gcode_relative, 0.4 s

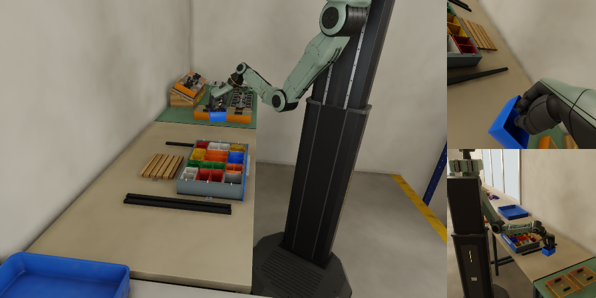R -66 -622 149, -12 -18 -98, 74 -68 3, 0, tips 20 48 149, 30 65 149, 8 64 150, -13 52 67. Base. Camera 1176 304 653, -74 -52 -43, -59 81 4

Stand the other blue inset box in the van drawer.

G91 G1 X79.3 Y77.3 Z-0.3 A0.1 B-0.2 C14.3 S0.0
